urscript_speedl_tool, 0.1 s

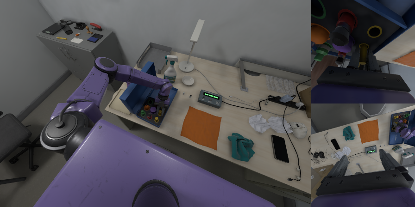R 399 119 167, 0 100 0, -91 0 42, 94. L 33 694 293, -13 87 -49, 97 0 -24, 24. Base. Head 25 62. Camera 748, 0 88 47, 100 0 0

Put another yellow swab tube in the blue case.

speedl(in_tool([0.000, 0.000, 0.000, 0.00, 0.00, 0.00]), a=5) # right
rq_move(0) # right
speedl(in_tool([0.000, 0.000, 0.000, 0.00, 0.00, 0.00]), a=5) # left
rq_move(201) # left
set_base([0.000, 0.000, 0.00])
set_head([0.00, 0.00])
